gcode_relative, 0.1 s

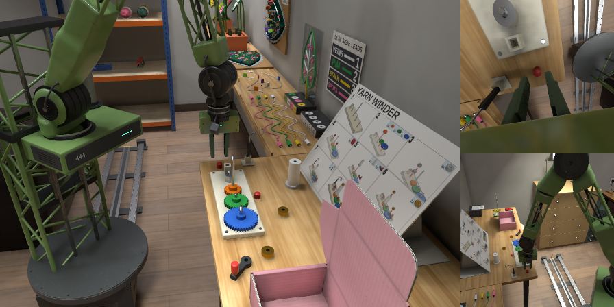R 607 111 41, 0 0 -100, -77 -64 0, 30. Base. Camera 1128 -697 580, -45 75 -48, 86 51 0

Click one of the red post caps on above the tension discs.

G91 G1 X0.0 Y0.6 Z-1.2
